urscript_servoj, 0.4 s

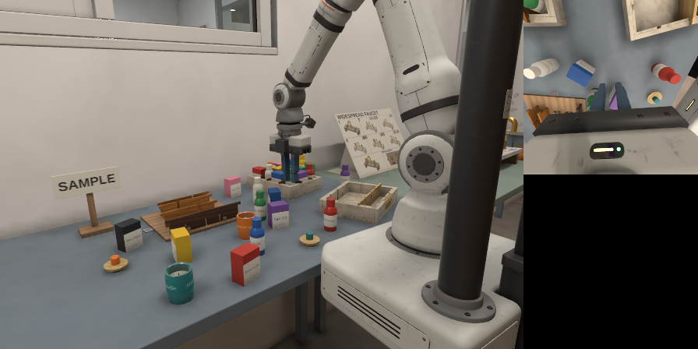R joints -8 14 127 -1 39 83, 452 55 120, 0 -1 -100, -96 -28 0, 18. Torso joints 521. Base. Camera -289 583 368, 83 -49 -25, -51 -86 -3
servoj([-0.1457, 0.2518, 2.2145, -0.0148, 0.6786, 1.4423])
rq_move(214)
set_torso([0.521])
set_base([0.000, 0.000, 0.0000])

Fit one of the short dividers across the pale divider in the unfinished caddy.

servoj([-0.3244, 0.3773, 2.0217, 0.0012, 0.7425, 1.6799])
set_base([0.000, 0.000, -0.0002])
